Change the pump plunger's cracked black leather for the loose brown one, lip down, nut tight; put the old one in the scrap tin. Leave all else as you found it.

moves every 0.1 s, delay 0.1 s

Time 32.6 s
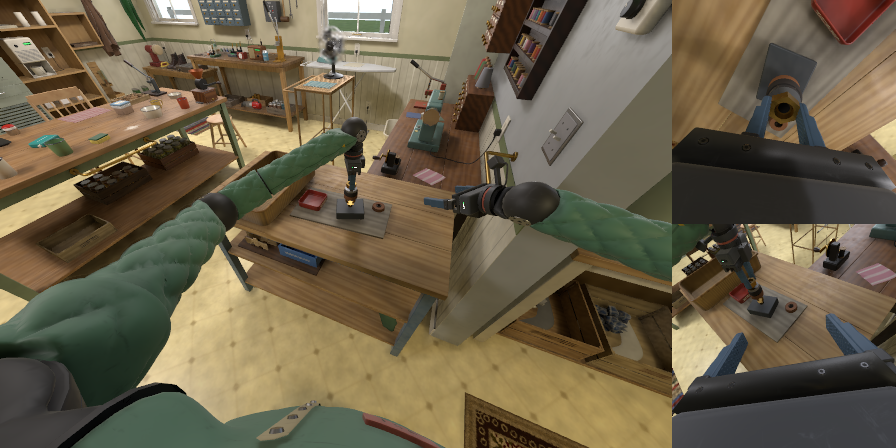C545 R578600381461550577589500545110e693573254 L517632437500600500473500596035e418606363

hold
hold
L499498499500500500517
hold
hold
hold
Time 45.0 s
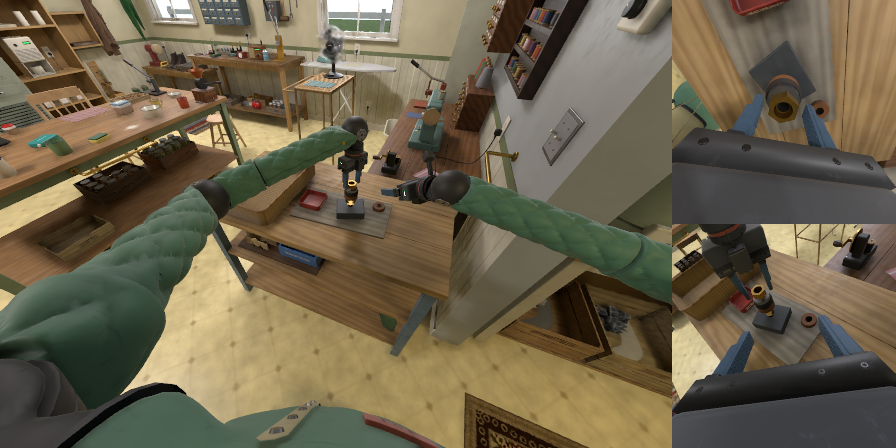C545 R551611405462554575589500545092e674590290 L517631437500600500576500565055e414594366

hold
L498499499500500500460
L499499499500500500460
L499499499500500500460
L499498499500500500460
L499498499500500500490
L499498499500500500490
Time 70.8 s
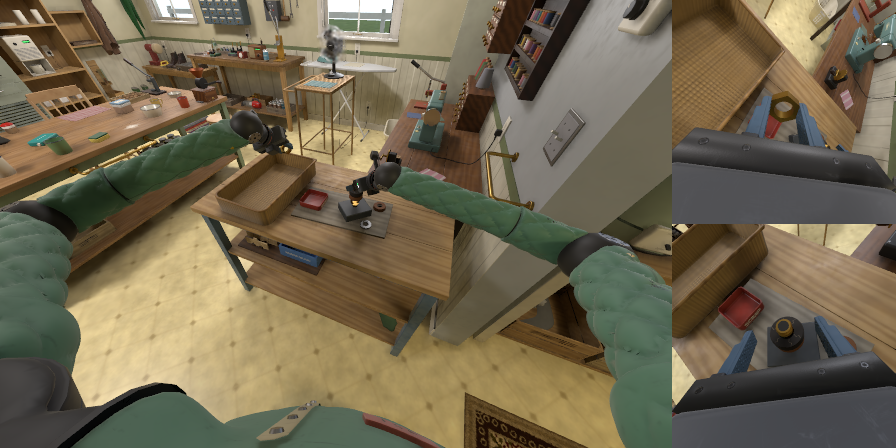C545 R523632436466564569590499544078e644600323 L455600451530565570592461498035e345582329

R496516506
R498510505
R499505502
hold
hold
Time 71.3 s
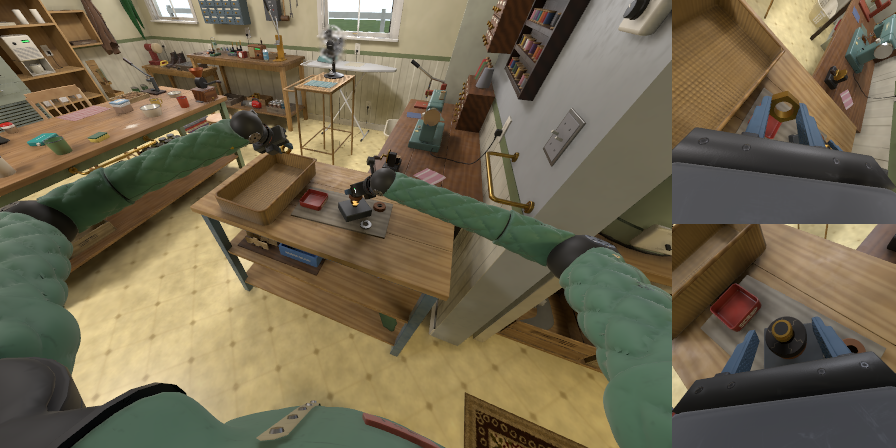C545 R522638438466564569590500544075e641602323 L456600451530565570592461497035e345582329

hold
R501498499500500500460
R501498499500500500460
R501498499500500500460
R501498499500500500460
R501498499500500500490
R501499498500500500490
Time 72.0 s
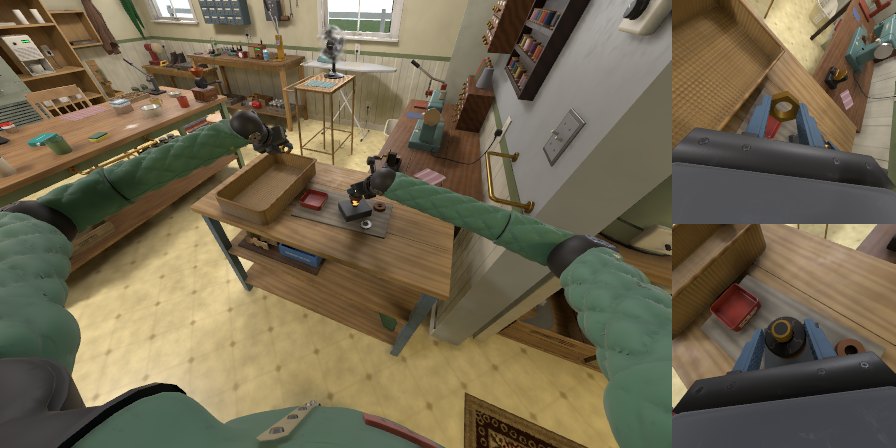C545 R522637438466564569590500544055e641602323 L456600451530565570592461497035e345582329

R500494498500500500490
R500485499
R501476499
R501472499
R497471500
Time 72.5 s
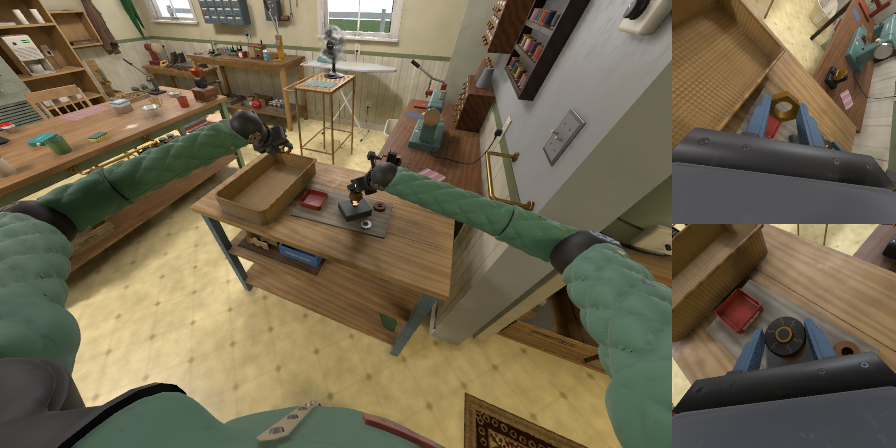C545 R522630438466564569590500544055e642598325 L456600451530565570592460497035e345582329

R491470502
R479479507
R464497513e463507523
R454512518
R453522518
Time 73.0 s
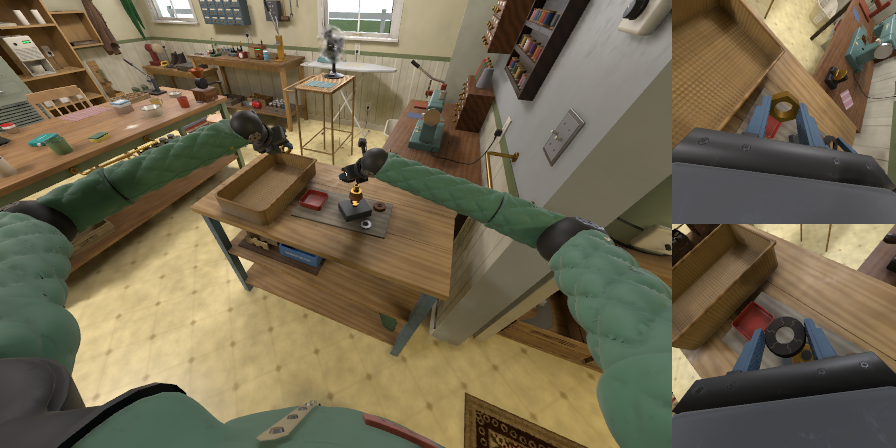C545 R508625444466565568590500545055e630597333 L455600451530565570592461498035e345582329

R455525517
R457526516501499500500
R457527515
R459530515
R462533513
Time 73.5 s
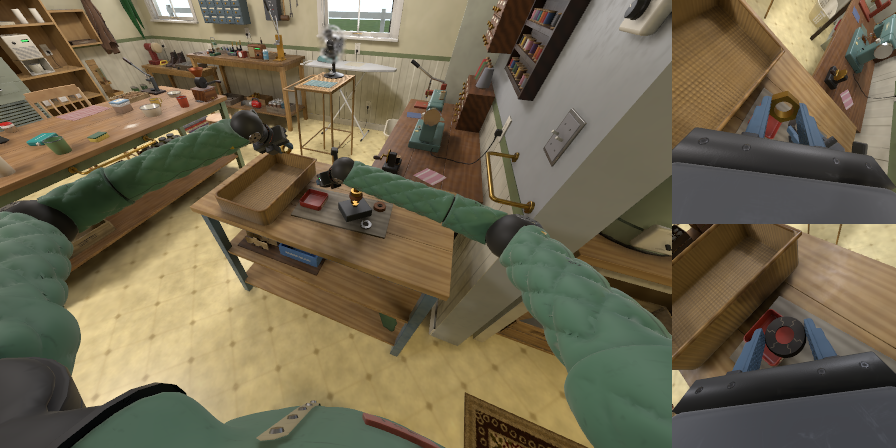C545 R486639453466565568589499545055e608604341 L456600451530565570592461497035e346582329

R470533511
R482528507500500501500
R491522502
R498514500
R500507499
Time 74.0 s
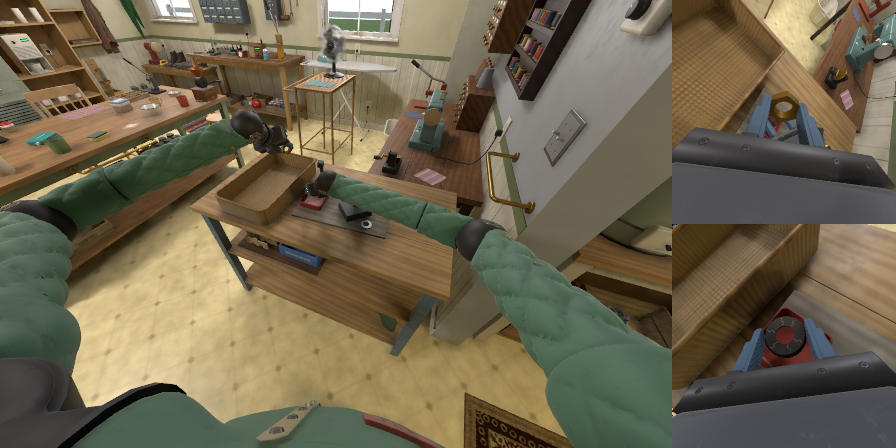C545 R477653456465564568589500545055e597609342 L456600451530565570592461497035e346582329

R501503499
hold
hold
hold
hold
R499504500
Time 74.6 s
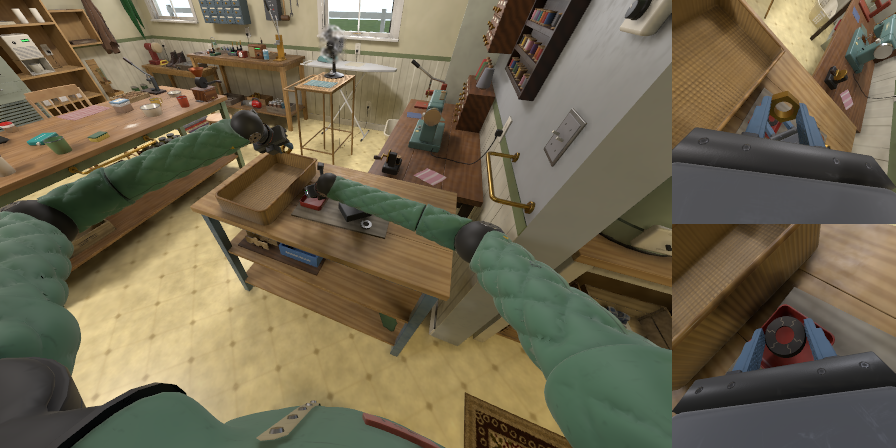C545 R477654456465564568589500545055e597610342 L456600451530565570592460497035e346582329

R498509502e485508500
R498515501
R500516500
R501515499
R501510498
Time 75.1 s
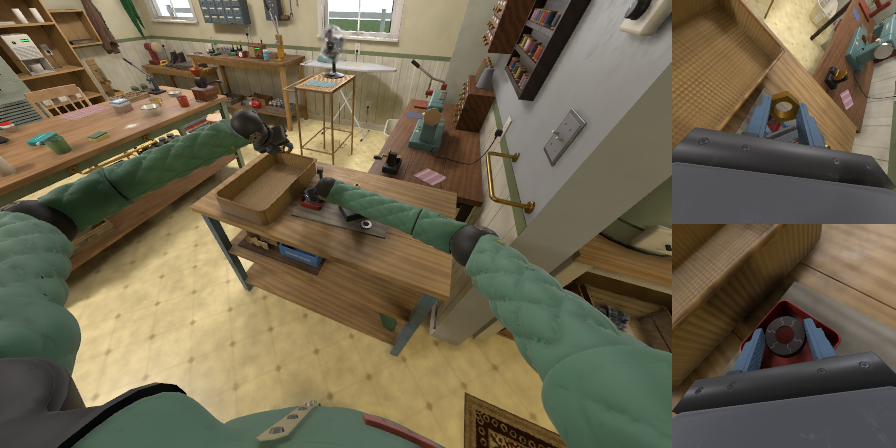C545 R476661458465564568589500545055e594614341 L456600451530565570592460498035e346582329

R501505498
hold
R501499499
hold
R501499499500500500510
R501498499500500500507
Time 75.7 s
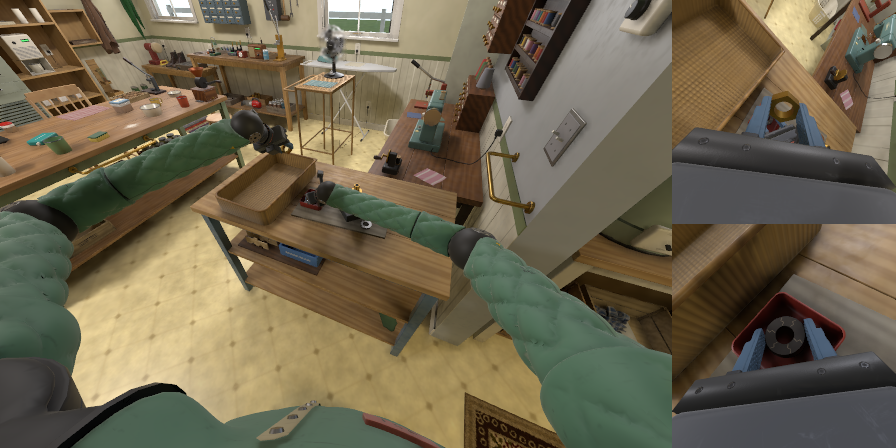C545 R476664457465564568589500545055e594615341 L456600451530565570592460497035e346582329

hold
hold
R501496498
R500488498
R500477499
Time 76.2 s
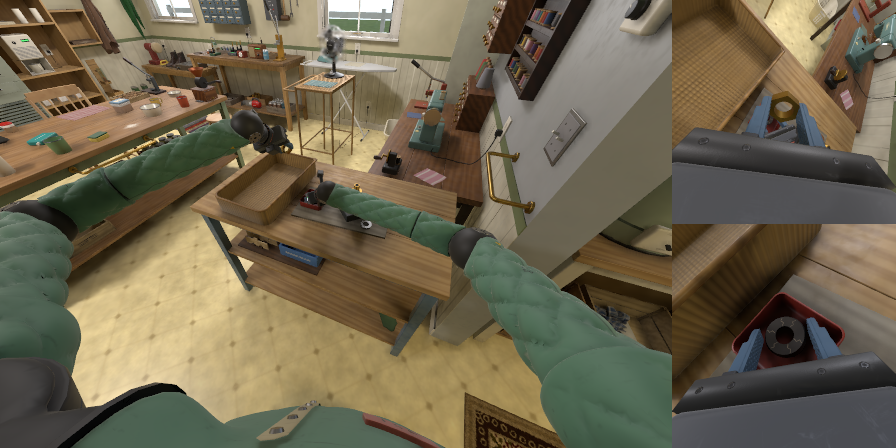C545 R476662457465565568589500545062e594614341 L456600451530565570592461497035e346582329

R501465499
R502456499501499500500
R507449497
R515447495501500501500
R528451493501500501500e524484499
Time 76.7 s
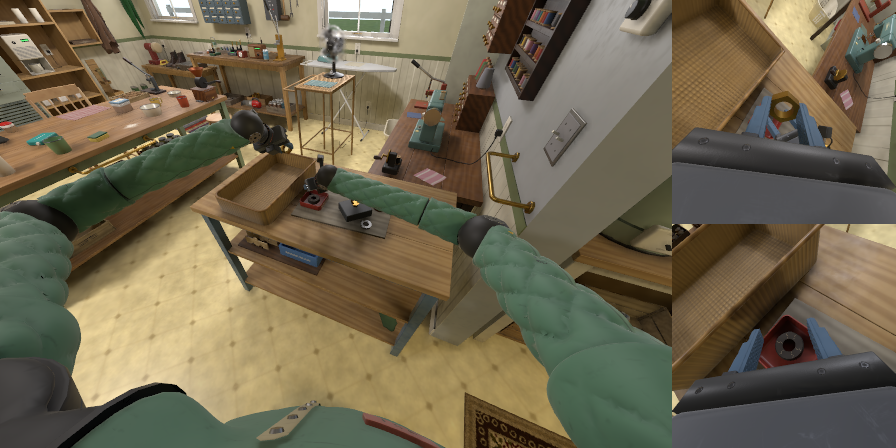C545 R479641457465563569589500546062e601604344 L456600451530565570592460497035e346582329

R538459491502500501500
R547470489
R552480488501500501500
R555486488501500501500
R556488488
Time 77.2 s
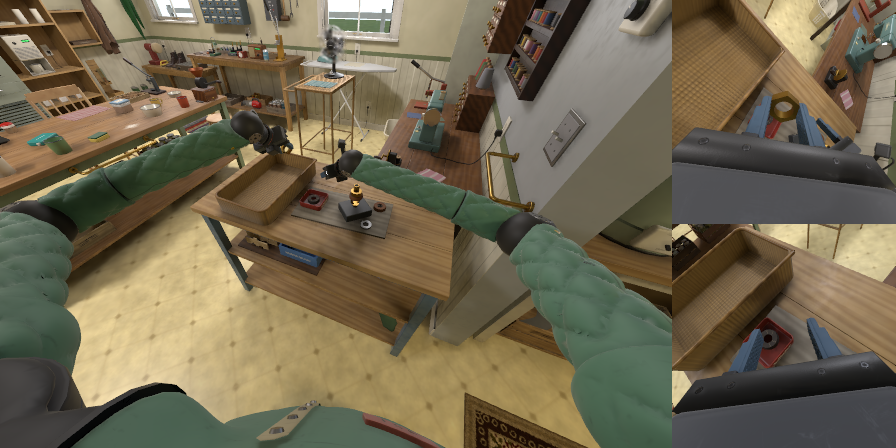C545 R502627452464561570589500546062e623599337 L456600451530565570592461497035e346582329

R554490487501499501500
R556490487502500501500
R557490487e539496474
R555490487501500501500
R555495487501499501500
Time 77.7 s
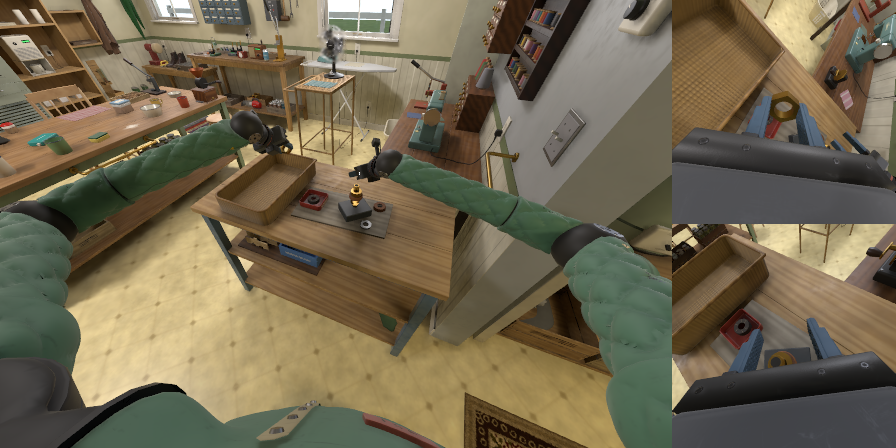C545 R530622446463559572589500546062e646595323 L456600451530565570592460497035e345582329

R554502488501500501504
R549516489501500500500
R541530490502500501509
R526543493
R514551496501500501513
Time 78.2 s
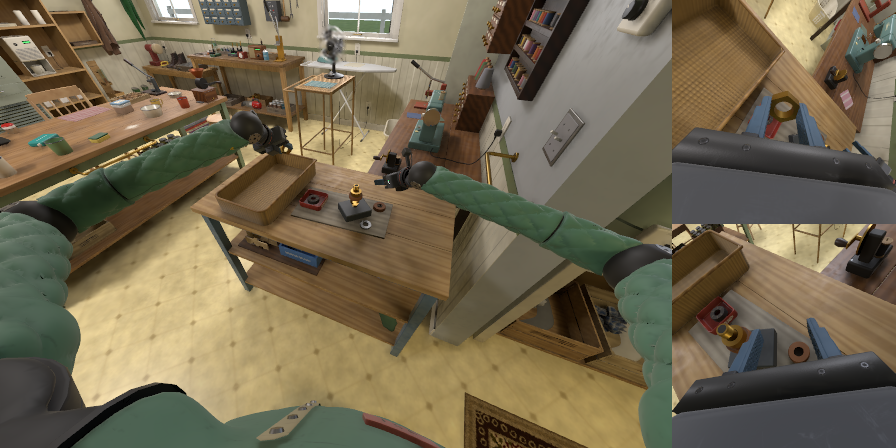C545 R552633441462557573589500546062e659597309 L455600451530565570592461497035e345582329

R505549498e491528494
R502543499501500500500
R501531499502500500500
R501520499
R500511498
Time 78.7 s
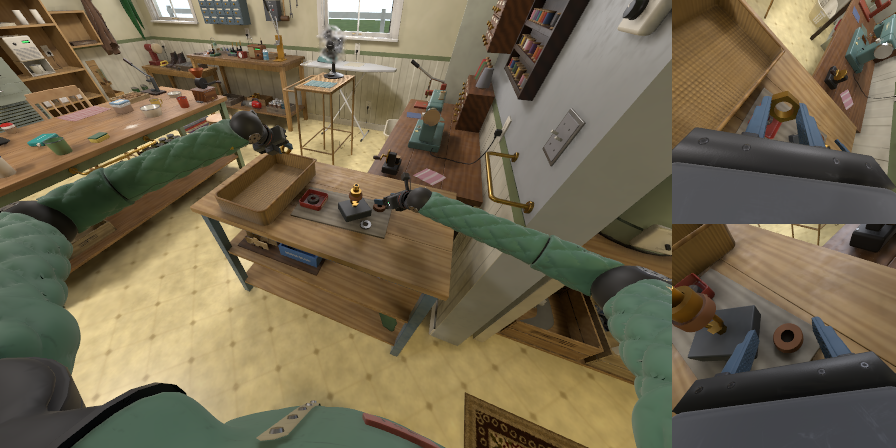C545 R553653441462555574589500546075e657608305 L455600451530565570592460497035e345582329

R500506498500500501503
hold
R501500499500500500500
hold
hold
hold
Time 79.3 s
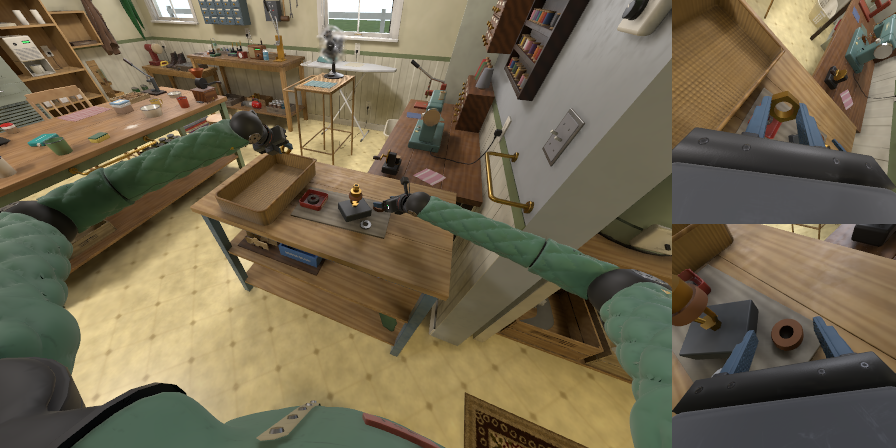C545 R553655441462555574589500546078e657609305 L455600451530565570592461497035e345582329

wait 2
R499504502500500500497
R497510504500500500493
R495516506
R496517508
R496516507
R497511504
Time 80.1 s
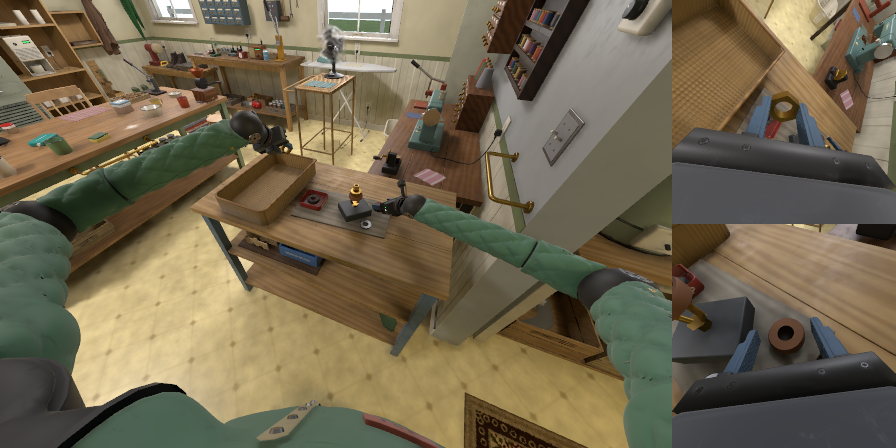C545 R551662445462555574589500546071e652612307 L455600451530565570592461498035e345582329

R499506501
hold
hold
hold
R500499499500500500460
R500499499500500500460
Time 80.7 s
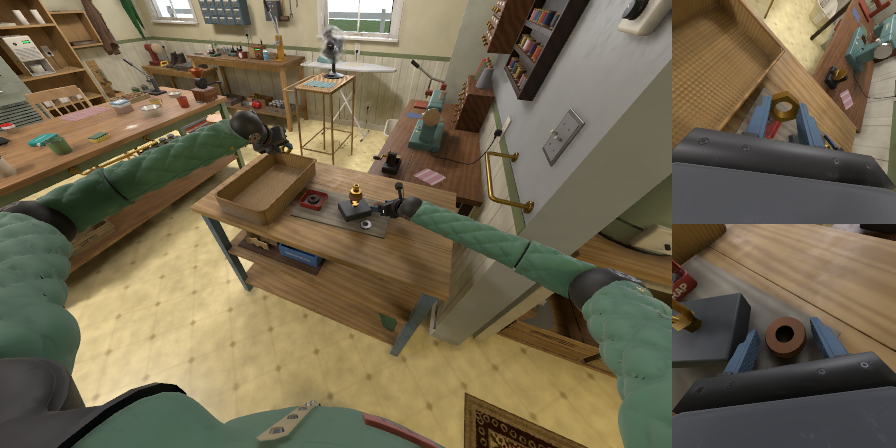C545 R551665446462555574589500546071e651613308 L455600451530565570592461497035e345582329

R501499499500500500460
R501499499500500500460
R501498498500500500490
R500498498500500500490
R500497499500500500490
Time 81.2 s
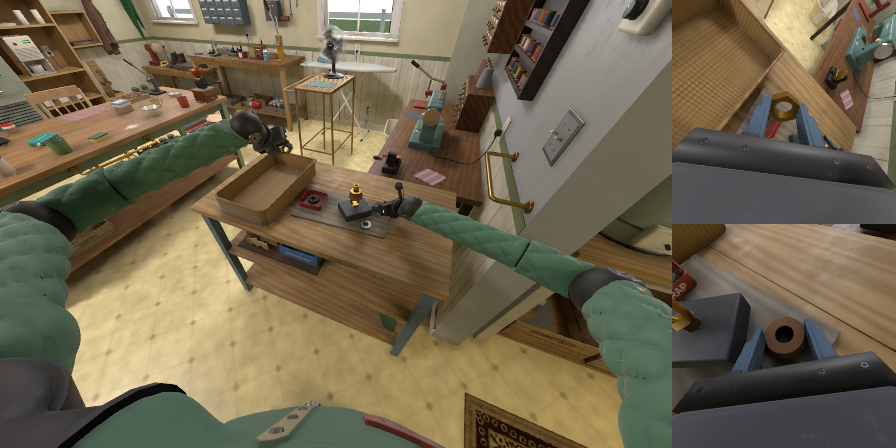C545 R551665445462555574589500546055e651612308 L455600451530565570592461497035e345582329

R500490499
R501480499
R501469499e502489506
R500459499
R500450498
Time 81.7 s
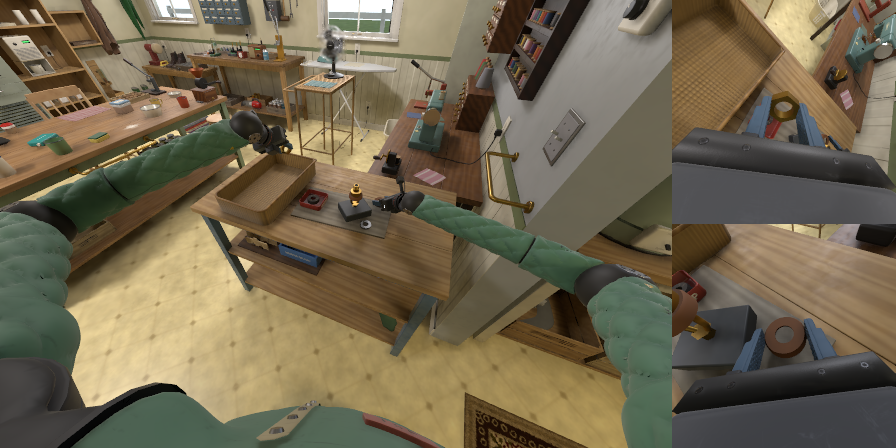C545 R551654446462556574589500546055e653608309 L455600451530565570592461497035e345582329

R498444498
R491444496500501501500
R482448493
R470460488
R460470484e481504517
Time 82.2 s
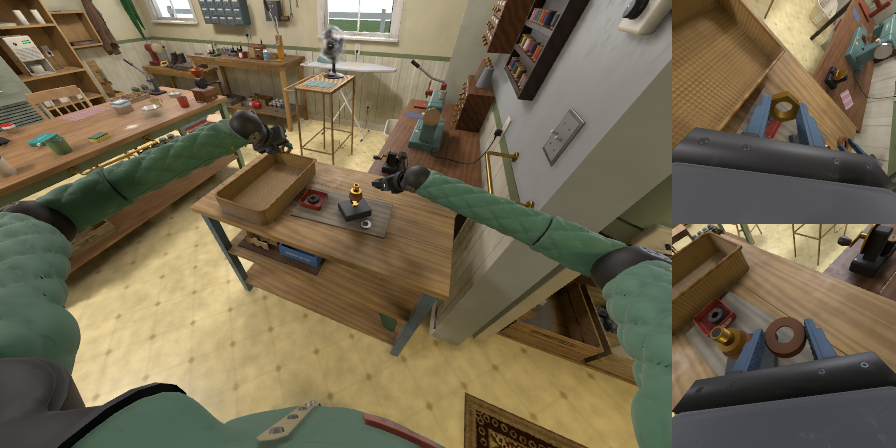C545 R544628443462555574589500545055e655597313 L455600451530565570592461497035e345582329

R455485483e476512517
R460496485501501500500
R471500488
R481501491
R490499495
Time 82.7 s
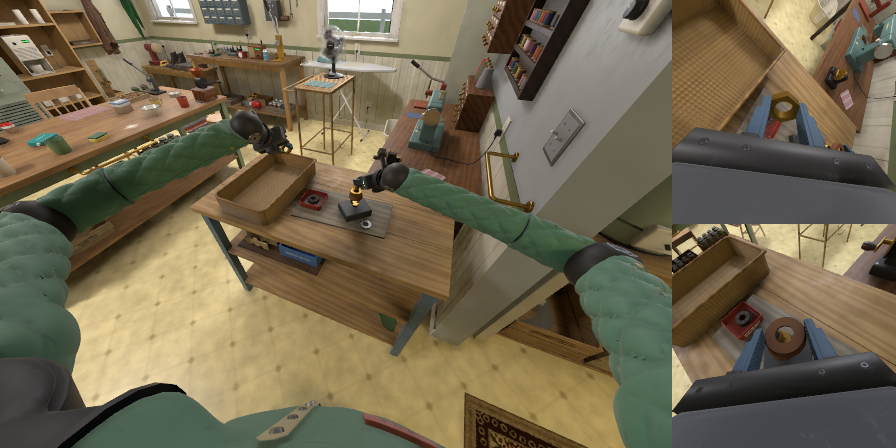C545 R526625437463555575590500544055e647603318 L456600451530565570592460497035e346582329

R495499496
hold
R499499498
hold
hold
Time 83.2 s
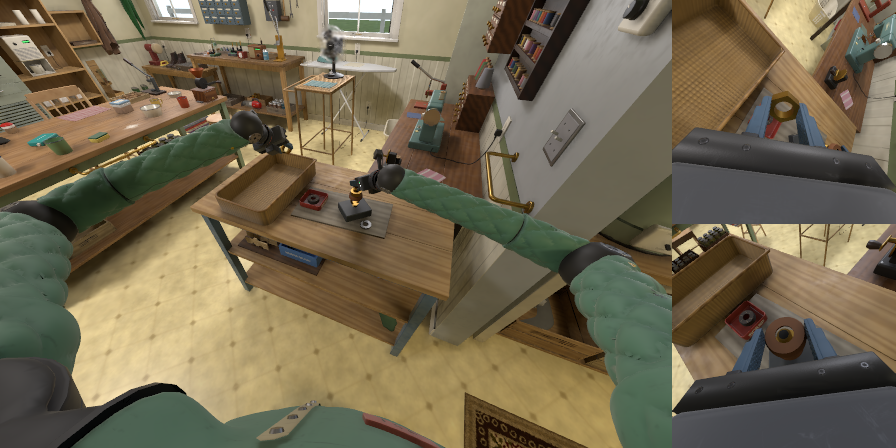C545 R524626436463555575590500545055e646603319 L455600451530565570592461497035e345582329

hold
R496499503
R493502506
R494507505
R499511502
R501511499
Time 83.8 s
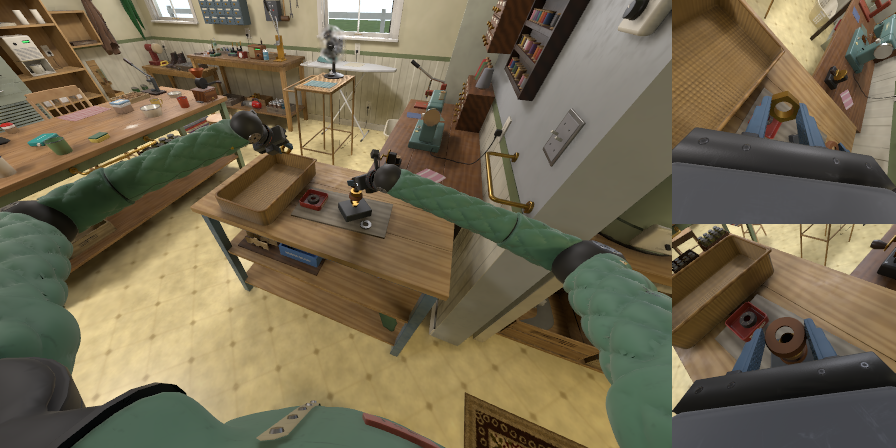C545 R522628438463555575590500545055e643605320 L455600451530565570592460498035e346582329

R501511498
R501512498
R501512498
R501512499
R501510499
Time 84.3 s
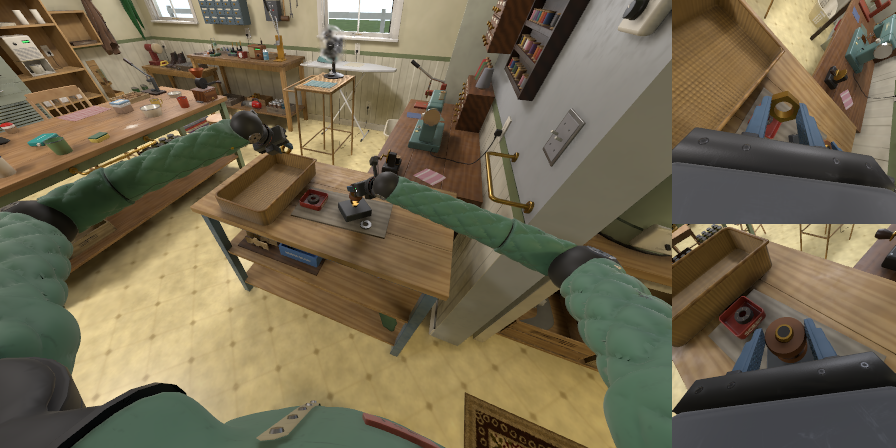C545 R522635438463555575590500545055e642608319 L455600451530565570592461497035e345582329

R501506499
hold
hold
hold
R500499499500500500516
hold
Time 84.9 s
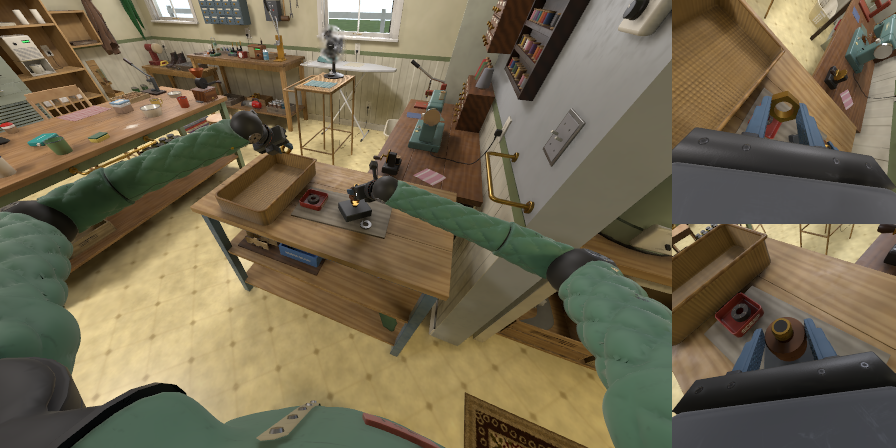C545 R522637438463555575590500545055e642609319 L455600451530565570592461497035e345582329

hold
R501498498
R501493498
R501485498
R502477496
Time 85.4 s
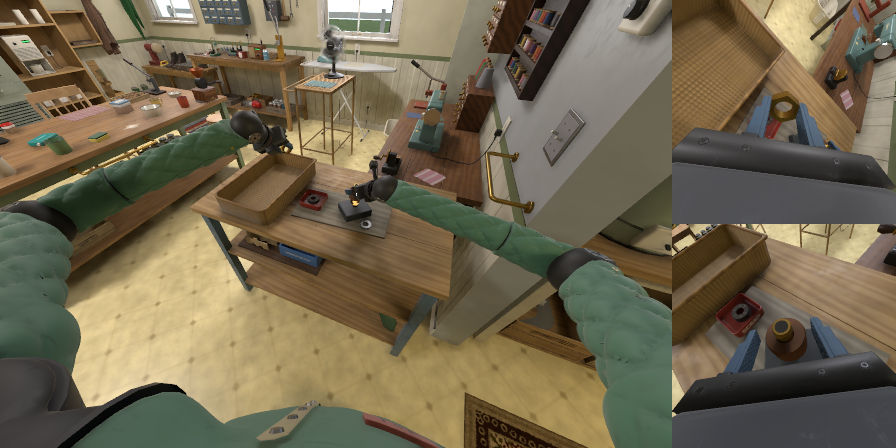C545 R522635438463555575590500545071e643608319 L456600451530565570592461497035e345582329

R505475490
R511483479e511497492
R518499466500501500500e518506480
R522511457e522511472
R523516455500501500500e523511469
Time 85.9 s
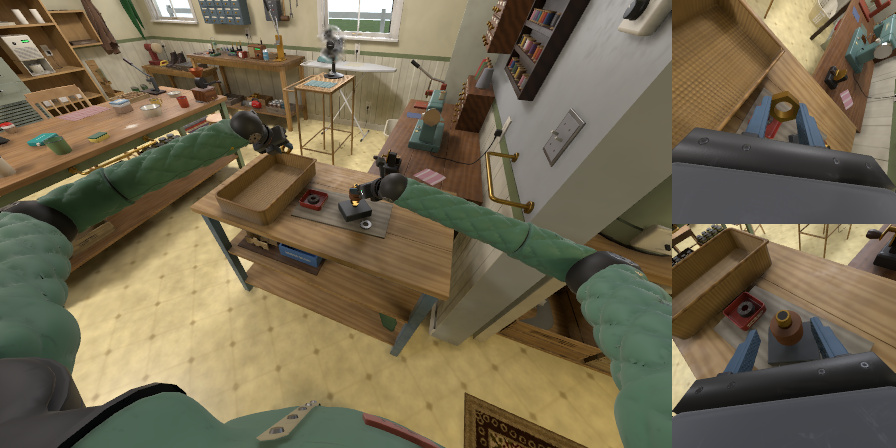C545 R528631426464555575590500544071e652607311 L456600451530565570592460497035e345582329

R519524462e517514471
R514535473500501500500
R508540484500501500503
R504538492
R502530497
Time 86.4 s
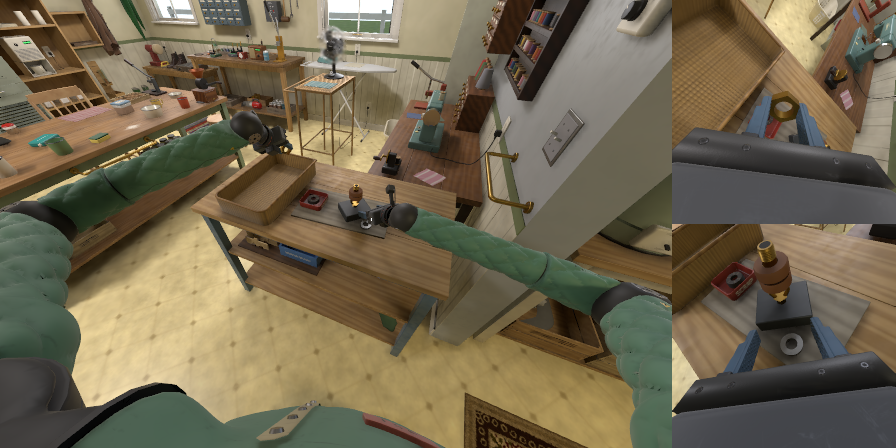C545 R534648414465555576591500542074e657616299 L455600451530565570592460498035e345583329

R501521498500501500500
R501512499
R501506498
R501502499
hold
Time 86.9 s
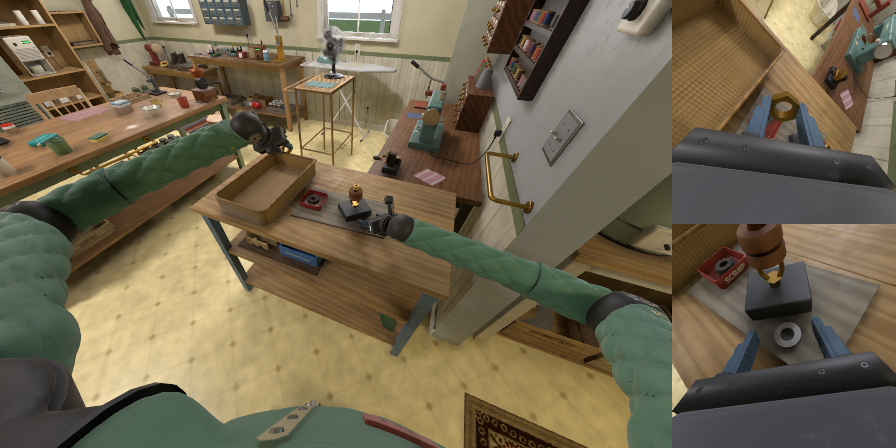C545 R535656413465555576591500542074e656619297 L455600451530565570592461497035e345583329

hold
hold
R499504502500500500497
R498511504500500500494
R497516507
R497518508
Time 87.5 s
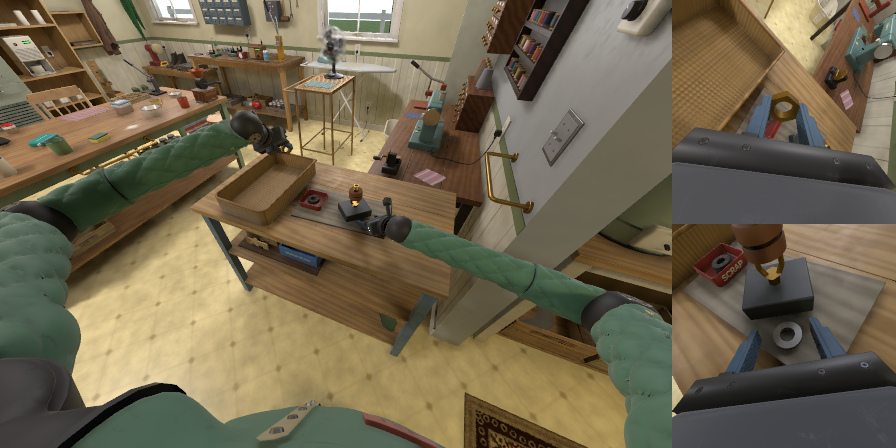C545 R534660416465555576591500542068e654621298 L455600451530565570592461498035e345583329

R497516507
R498513504
R499506502
R500501500500500500497
R501498499500500500497
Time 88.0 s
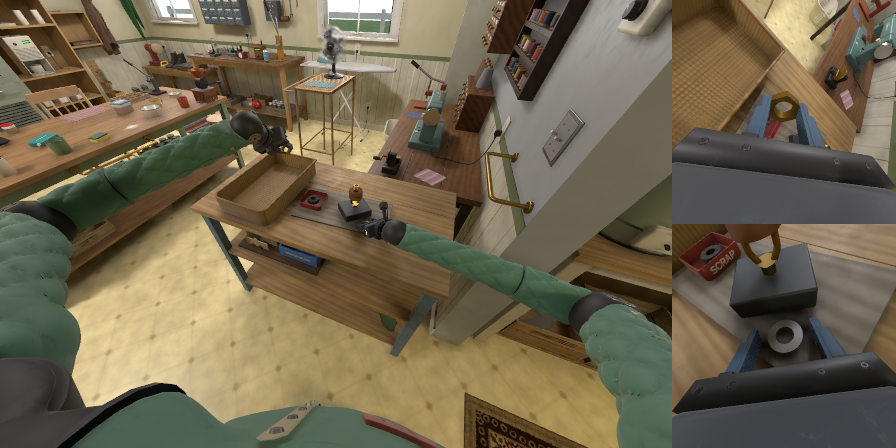C545 R532666418465555576591500542068e651623299 L455600451530565570592461497035e345583329

hold
hold
hold
R500499499500500500460
R500498499500500500460
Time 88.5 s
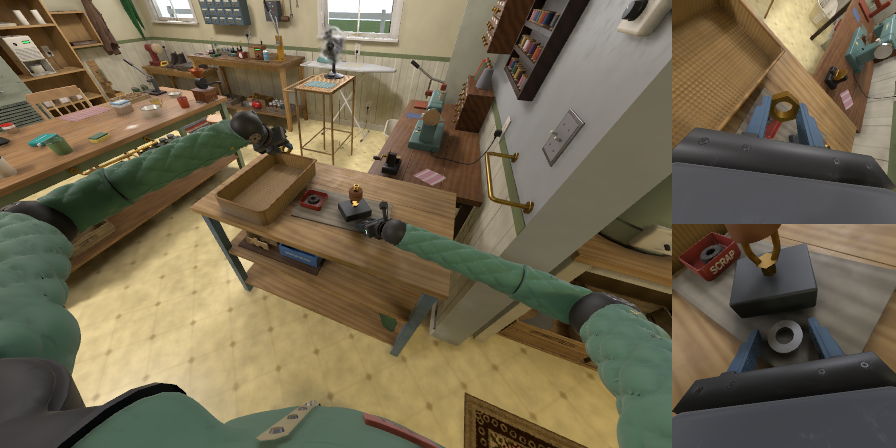C545 R532666418465555576591500542048e651623299 L455600451530565570592461497035e345583329

R500498499500500500460
R501498499500500500490
R501494499500500500490
R501486499500500500490
R500476499e501494506
R501467499
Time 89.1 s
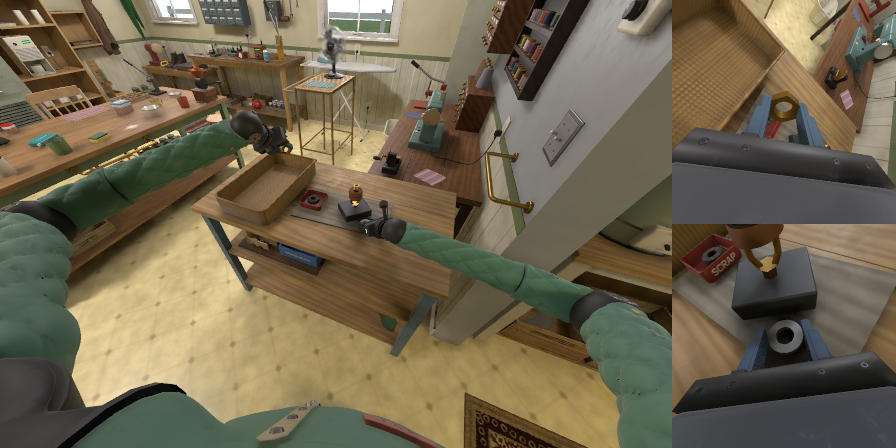C545 R532662418466556576591500542047e652621300 L455600451530565570592461497035e345583329

R501459499
R500451501501499501500
R498448504
R496447508
R492449515
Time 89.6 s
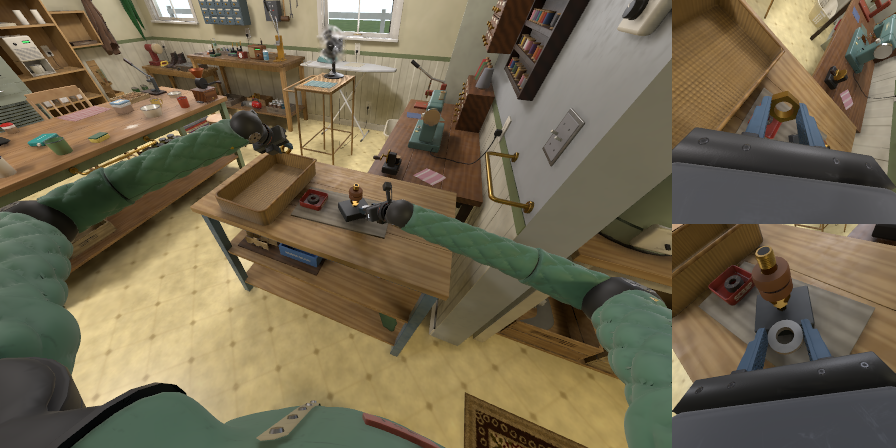C545 R532640420465555576591500542047e655610306 L455600451530565570592461497035e345582329

R488456523
R486465529500499500500e479485530
R486476531
R489489524
R493498515
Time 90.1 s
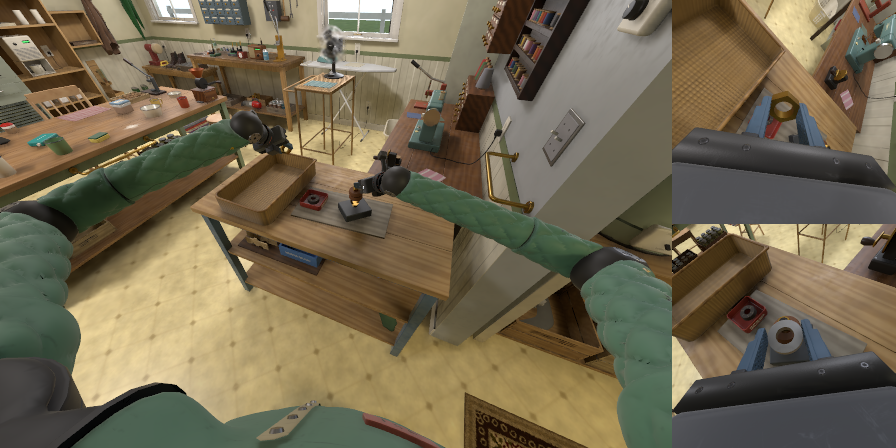C545 R525623433464555575590500543047e647602318 L455600451530565570592460498035e345582329

R497502507
R499503502
hold
R501500499
hold
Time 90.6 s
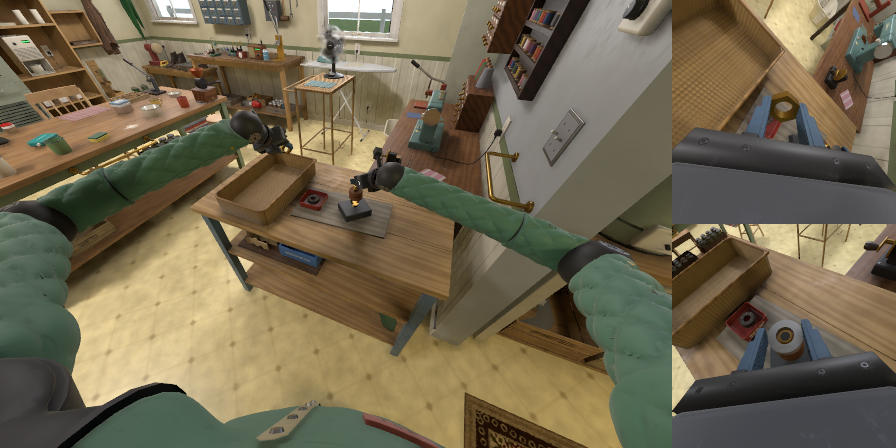C545 R524624436464555575590500543047e645603320 L456600451530565570592461497035e345582329

hold
hold
hold
R497501502
R494505506
R494509505
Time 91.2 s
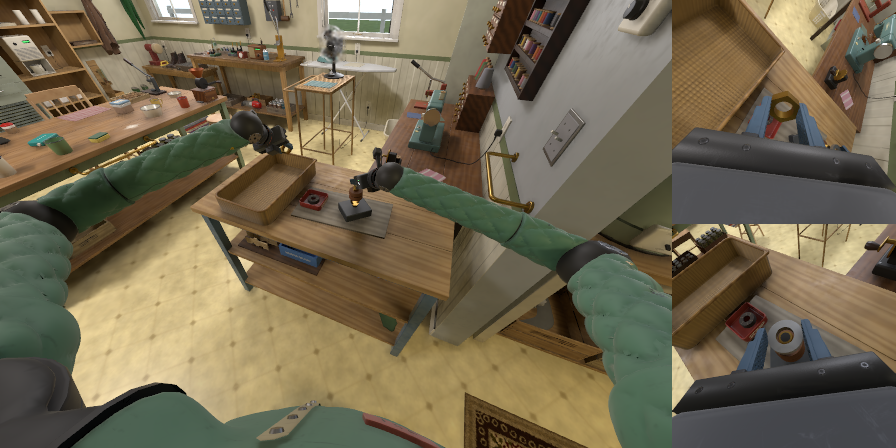C545 R522626438464555575590500543047e644604321 L455600451530565570592461497035e345582329

R499511501
R501512499
R502512498
R501512498
R501511498
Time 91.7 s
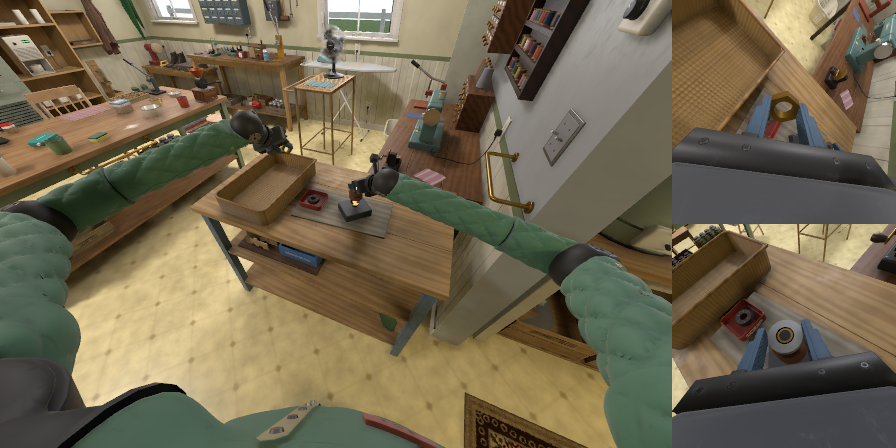C545 R522632438464555575590500543047e643607320 L456600451530565570592461497035e345582329

R500505499
R501501499
hold
hold
hold
R500498499500500500517 L510500497497494499500
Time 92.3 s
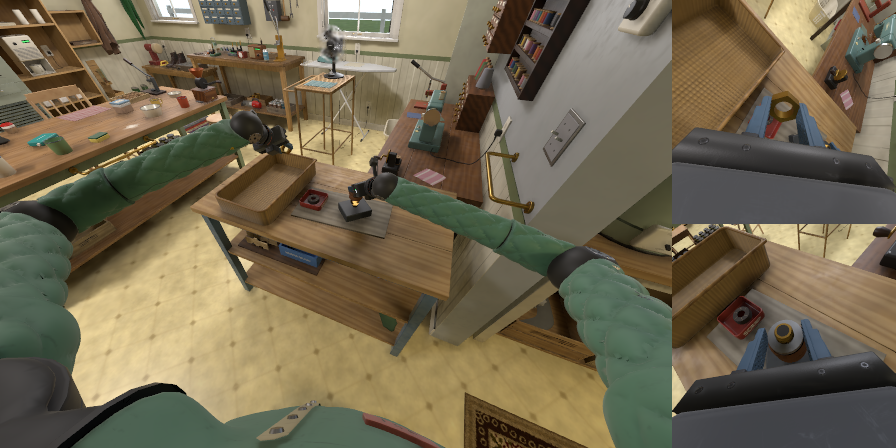C545 R522634438464555575590500543047e642608319 L455600451530565570592461497035e345582329

R500497499 L519502496493488497500
R501490499 L526504495491485496500
R503481498500500500509 L526504495490484496500
R507472496 L526504493490483496500
R513469492500500500510 L526503493490483496500
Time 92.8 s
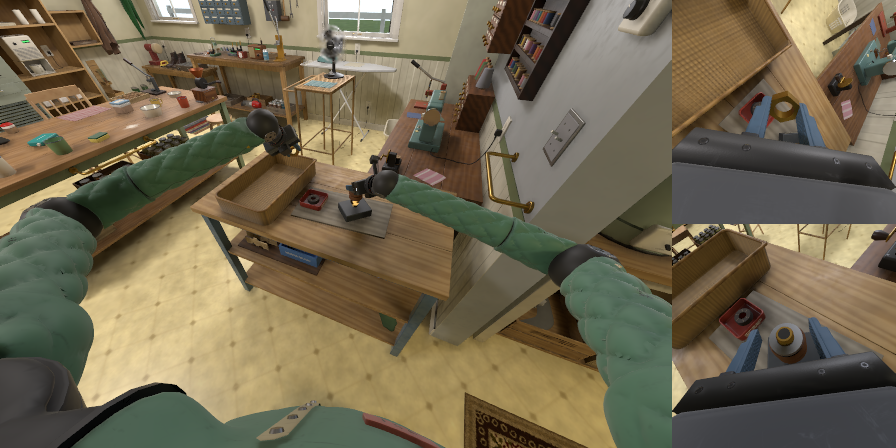C545 R522630438464555575590500543067e644604320 L465603449519573566587457523035e357587339

R527475485501500501500e520491487 L526504493490484496500
R539483479502500501510 L527504493490484496500
R547492476 L527504493490483497500
R547492477502500501510 L528504493490483496500
R546493476 L527505493490483496500e538505522
